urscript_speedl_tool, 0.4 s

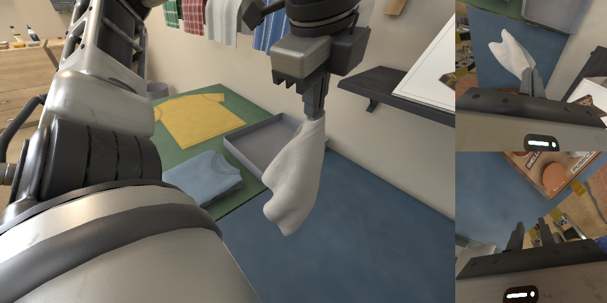R 303 304 -42, -17 99 1, -3 0 -100, 30. L 138 135 258, 32 93 21, 76 -38 53, 2. Base. Head 55 42. Camera 504, 0 67 74, 100 0 0

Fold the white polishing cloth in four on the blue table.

speedl(in_tool([0.000, 0.000, 0.000, 0.00, 0.00, 0.00]), a=5) # right
rq_move(186) # right
speedl(in_tool([-0.004, -0.003, 0.002, 0.02, 0.01, 0.01]), a=5) # left
rq_move(255) # left
set_base([0.000, 0.000, 0.000])
set_head([0.00, 0.00])
